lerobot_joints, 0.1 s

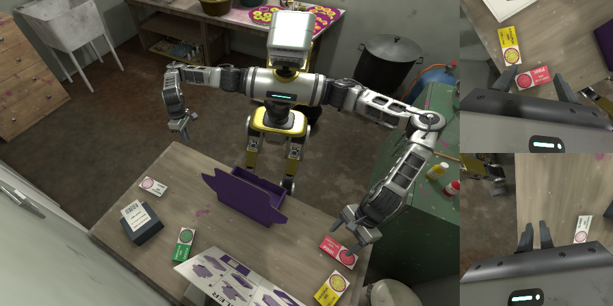R joints 123 108 -108 134 -85 95 -63, 274 -372 180, 14 14 -98, 99 0 14, 14. L joints 109 53 -117 85 -72 58 -31, 557 278 166, 30 -25 -92, -82 -55 -12, 74. Torso joints 436. Base. Camera 866 27 969, -57 -19 -80, -26 96 -5
{"right_j1.pos": 123.2, "right_j2.pos": 108.2, "right_j3.pos": -108.5, "right_j4.pos": 133.7, "right_j5.pos": -84.5, "right_j6.pos": 95.5, "right_j7.pos": -62.7, "right_grip.pos": 13, "left_j1.pos": 109.2, "left_j2.pos": 53.0, "left_j3.pos": -116.8, "left_j4.pos": 85.4, "left_j5.pos": -72.3, "left_j6.pos": 57.5, "left_j7.pos": -30.7, "left_grip.pos": 67, "t1.pos": 435.5, "forward.pos": 0.0, "left.pos": 0.0, "turn_left.pos": 0.0}

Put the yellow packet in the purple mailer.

{"right_j1.pos": 123.2, "right_j2.pos": 108.2, "right_j3.pos": -108.5, "right_j4.pos": 133.6, "right_j5.pos": -84.5, "right_j6.pos": 95.5, "right_j7.pos": -62.7, "right_grip.pos": 13, "left_j1.pos": 101.9, "left_j2.pos": 45.5, "left_j3.pos": -112.7, "left_j4.pos": 67.7, "left_j5.pos": -66.6, "left_j6.pos": 53.7, "left_j7.pos": -29.7, "left_grip.pos": 67, "t1.pos": 435.6, "forward.pos": -0.1, "left.pos": 0.0, "turn_left.pos": 0.0}
